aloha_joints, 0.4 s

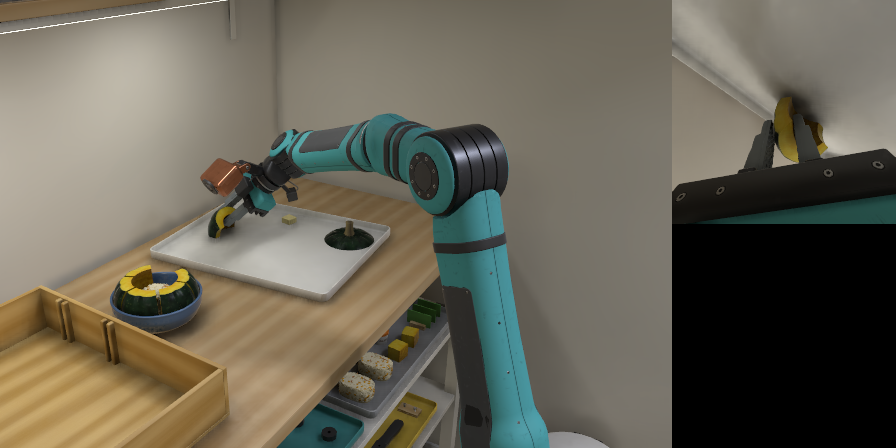R joints 17 16 93 47 50 -123, 907 -125 43, 59 41 -70, -81 27 -52, 24. Base. Camera -240 724 668, 63 -66 -42, -72 -69 1
[0.292, 0.283, 1.616, 0.824, 0.864, -2.147, 0.22, 0.000, 0.000, 0.000]

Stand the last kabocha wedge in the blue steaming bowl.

[0.196, 0.301, 1.461, 0.322, 1.153, -1.678, 0.19, 0.000, 0.000, 0.000]
